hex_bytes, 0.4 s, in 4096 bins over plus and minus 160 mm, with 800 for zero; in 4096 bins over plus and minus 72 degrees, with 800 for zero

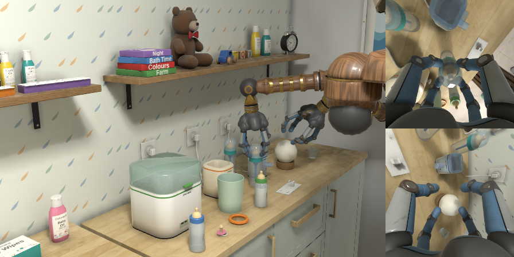R 452 510 1908, -58 74 34, 11 -34 93, 77, tips 0 -48 178, 49 0 179, 0 49 179, -49 0 179. L 263 545 1781, 12 99 4, 82 -12 56, 53, tips 0 36 178, 36 0 178, -1 -36 178, -36 0 178. Base. Camera 1561, 0 24 97, 100 2 0

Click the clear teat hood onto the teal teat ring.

8008008008008008009A8800800800800800800800800800800800800805804811800800800CDD800800800800800800800800800800800800800800800
